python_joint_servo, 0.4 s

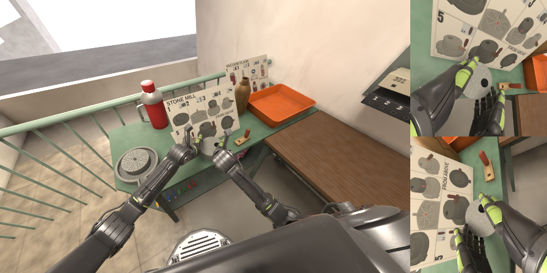R joints 6 17 -27 116 -12 -76 147, 506 -150 109, 78 47 -41, 18 -80 -57, 28, tips 55 104 74, 28 141 100, 4 153 102, -19 146 96, -41 125 83. L joints 31 3 -51 87 24 -54 109, 492 -165 108, 1 -92 -39, -79 -25 56, 28, tips 56 -104 74, 27 -139 102, 4 -155 101, -22 -146 96, -40 -123 85. Torso joints 447. Base. Head -15 48. Camera 101 -22 654, 64 -17 -75, -26 -97 0
right.servo_j([0.107, 0.292, -0.475, 2.033, -0.213, -1.328, 2.559])
right.gripper.move(0.028)
right.move_thumb(0.055, 0.104, 0.074)
right.move_index(0.028, 0.141, 0.100)
right.move_middle(0.004, 0.153, 0.102)
right.move_ring(-0.019, 0.146, 0.096)
right.move_little(-0.041, 0.125, 0.083)
left.servo_j([0.544, 0.053, -0.896, 1.519, 0.416, -0.948, 1.906])
left.gripper.move(0.028)
left.move_thumb(0.056, -0.104, 0.074)
left.move_index(0.027, -0.139, 0.102)
left.move_middle(0.004, -0.155, 0.101)
left.move_ring(-0.022, -0.146, 0.096)
left.move_little(-0.040, -0.123, 0.085)
torso.move(0.447)
base.move(0.000, 0.000, 0.000)
head.move(-0.262, 0.844)

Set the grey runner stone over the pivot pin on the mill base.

right.servo_j([0.124, 0.319, -0.491, 2.109, -0.081, -1.287, 2.484])
right.gripper.move(0.013)
right.move_thumb(0.055, 0.104, 0.075)
right.move_index(0.023, 0.134, 0.106)
right.move_middle(0.007, 0.140, 0.114)
right.move_ring(-0.011, 0.123, 0.115)
right.move_little(-0.040, 0.125, 0.084)
left.servo_j([0.490, 0.060, -0.865, 1.665, 0.353, -1.020, 2.002])
left.gripper.move(0.012)
left.move_index(0.025, -0.137, 0.103)
left.move_middle(0.008, -0.136, 0.117)
left.move_ring(-0.012, -0.124, 0.115)
left.move_little(-0.039, -0.123, 0.085)
head.move(-0.265, 0.844)
